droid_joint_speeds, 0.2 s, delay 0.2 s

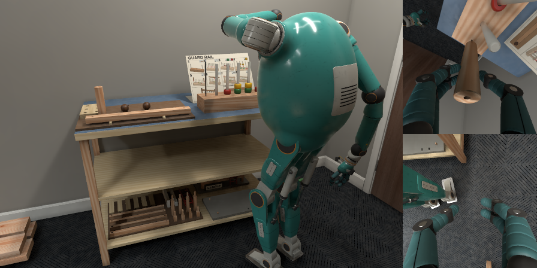R joints -33 17 -15 51 136 -15 -15, -99 -324 413, 30 13 -94, -24 -95 -21, 39, tips 0 -29 145, 12 28 147, -12 28 147. L joints 108 2 -64 79 89 -80 -72, 307 -270 1053, 2 -31 -95, 99 16 -3, 29, tips 0 23 145, 12 -24 147, -12 -23 146. Torso joints 485. Base. Camera -697 1055 1237, 74 -56 -37, -61 -79 -1

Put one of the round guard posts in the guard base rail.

[0.00, 0.00, 0.00, 0.00, 0.00, 0.00, 0.00, 0.69, 0.000, 0.000, 0.000, 0.000, 0.000, 0.000, 0.000, 0.000, 0.000, -0.12, -0.02, -0.10, 0.05, -0.10, 0.09, 0.02, 0.89, 0.000, 0.000, 0.000, 0.000, 0.000, 0.000, 0.000, 0.000, 0.000, 0.000, 0.000, 0.000, 0.00]
